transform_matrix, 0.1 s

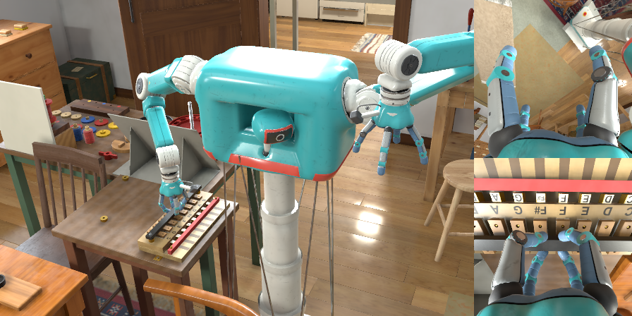R 62 -373 70, 0 -1 -100, 72 -70 1, 28, tips 0 -20 122, 21 0 122, 0 21 123, -20 0 122. L 269 379 559, 0 0 -100, 1 -100 0, 126, tips 0 73 123, 73 0 123, 0 -73 123, -73 0 123. Base. Camera 1318 573 1162, -76 -41 -50, -45 89 -6
right matrix: 0.698 0.716 -0.001 0.062 0.716 -0.698 -0.010 -0.373 -0.008 0.006 -1.000 0.070; gripper: 0.028; thumb: 0.000 -0.020 0.122; index: 0.021 0.000 0.122; middle: 0.000 0.021 0.123; ring: -0.020 0.000 0.122
left matrix: 1.000 0.006 0.004 0.269 0.006 -1.000 0.004 0.379 0.004 -0.004 -1.000 0.559; gripper: 0.126; thumb: 0.000 0.073 0.123; index: 0.073 0.000 0.123; middle: 0.000 -0.073 0.123; ring: -0.073 0.000 0.123
base: 0.000 0.000 0.000

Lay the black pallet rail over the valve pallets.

right matrix: 0.699 0.715 -0.001 0.062 0.715 -0.699 -0.011 -0.373 -0.008 0.007 -1.000 0.066; gripper: 0.013; thumb: 0.000 0.007 0.105; index: -0.019 0.001 0.090; middle: 0.000 -0.020 0.089; ring: 0.020 0.001 0.089
left matrix: 1.000 0.006 0.005 0.269 0.006 -1.000 0.005 0.379 0.005 -0.004 -1.000 0.559
